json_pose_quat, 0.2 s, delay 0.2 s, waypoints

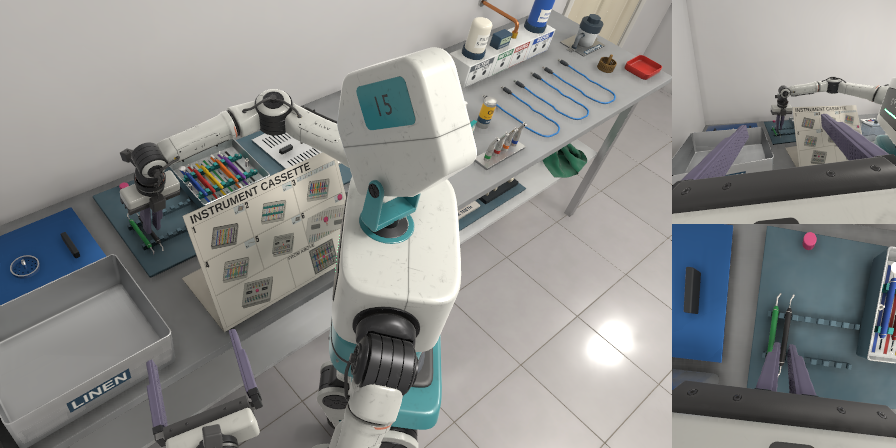R 613 -233 919, 12 -12 -98, -72 -70 0, 14. L 362 262 1197, 42 -90 -7, -88 -43 22, 128. Base. Camera 180 764 2093, -2 -68 -73, -99 -9 11
{"right": {"position": [0.613, -0.233, 0.919], "rotation": [0.032, 0.917, -0.388, 0.081], "gripper": 0.014}, "left": {"position": [0.362, 0.262, 1.197], "rotation": [0.427, 0.657, -0.320, 0.531], "gripper": 0.128}, "base": [0.000, 0.000, 0.000]}

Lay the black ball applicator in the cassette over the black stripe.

{"right": {"position": [0.614, -0.233, 0.893]}, "left": {"position": [0.363, 0.262, 1.197]}}
